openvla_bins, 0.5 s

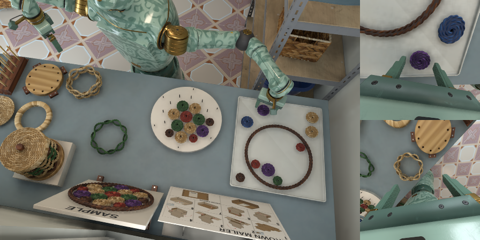R -539 -331 1090, 1 41 91, -69 -66 30, 110. L 399 -56 1218, 0 40 92, -91 -38 17, 69. Base. Camera 1140, -1 -40 -92

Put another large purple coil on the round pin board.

128 128 128 128 128 128 255 127 132 136 128 128 128 161 128 128 128
